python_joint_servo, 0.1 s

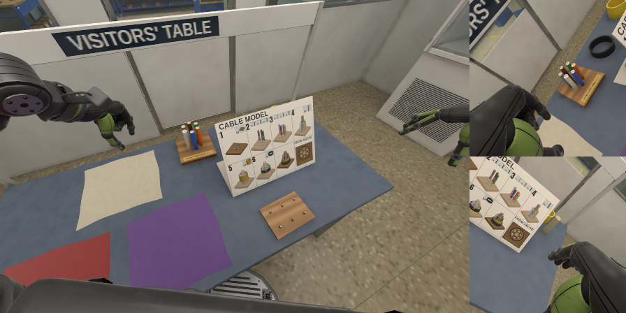R joints 51 86 -31 96 101 -75 -19, 440 -453 1122, 0 0 -100, 88 47 0, 96, tips 15 -12 123, 21 106 124, 4 106 125, -13 107 122, -28 104 102. L joints 75 83 -54 130 75 -83 47, 400 321 1121, -1 0 -100, -100 -2 1, 25, tips 15 -19 124, 15 -74 126, 7 -43 74, -10 -41 66, -21 -39 60. Torso joints 472. Base. Head 5 50. Camera 98 6 1436, 64 6 -77, 9 -100 0
right.servo_j([0.882, 1.494, -0.546, 1.667, 1.764, -1.300, -0.339])
right.gripper.move(0.096)
right.move_thumb(0.015, -0.012, 0.123)
right.move_index(0.021, 0.106, 0.124)
right.move_middle(0.004, 0.106, 0.125)
right.move_ring(-0.013, 0.107, 0.122)
right.move_little(-0.028, 0.104, 0.102)
left.servo_j([1.303, 1.441, -0.934, 2.272, 1.315, -1.442, 0.825])
left.gripper.move(0.025)
left.move_thumb(0.015, -0.019, 0.124)
left.move_index(0.015, -0.074, 0.126)
left.move_middle(0.007, -0.043, 0.074)
left.move_ring(-0.010, -0.041, 0.066)
left.move_little(-0.021, -0.039, 0.060)
torso.move(0.472)
base.move(0.000, 0.000, 0.000)
head.move(0.087, 0.872)

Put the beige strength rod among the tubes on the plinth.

right.servo_j([0.882, 1.493, -0.546, 1.666, 1.763, -1.300, -0.339])
left.servo_j([1.303, 1.440, -0.935, 2.270, 1.315, -1.443, 0.825])
left.move_index(0.015, -0.075, 0.126)
left.move_middle(0.007, -0.043, 0.075)
left.move_little(-0.021, -0.039, 0.059)
base.move(0.000, 0.000, 0.002)
head.move(0.086, 0.872)
